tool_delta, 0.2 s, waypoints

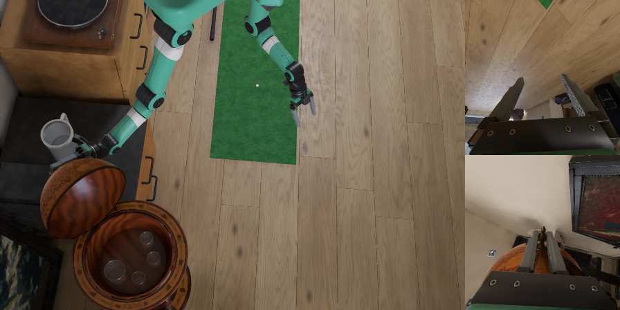R -519 1739 738, -64 -46 -62, -24 88 -40, 17. L 395 2043 1118, 31 88 -36, 76 0 65, 80. Base. Camera 2093, 4 91 42, 100 -4 0

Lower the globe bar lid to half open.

R466471516500487480483 L499499500500500500500 B500500500
